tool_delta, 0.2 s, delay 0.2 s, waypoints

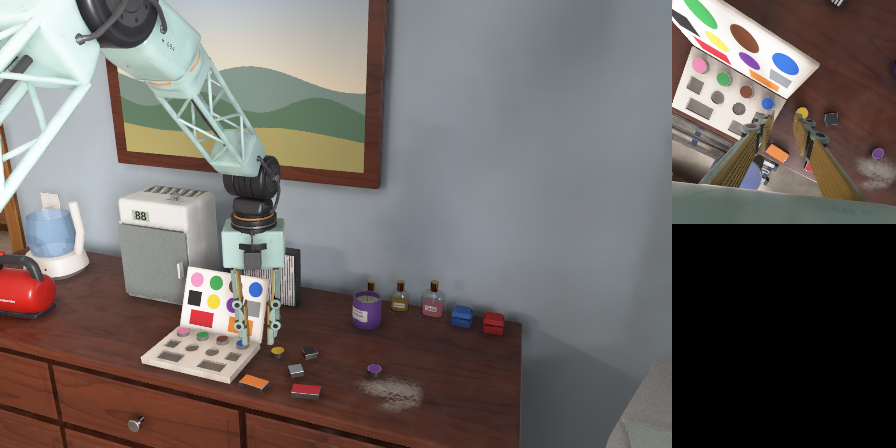R -157 593 995, 0 100 1, 100 0 6, 40. Camera 660, 0 33 94, 100 -1 0

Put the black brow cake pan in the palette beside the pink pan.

R499588508499499479500
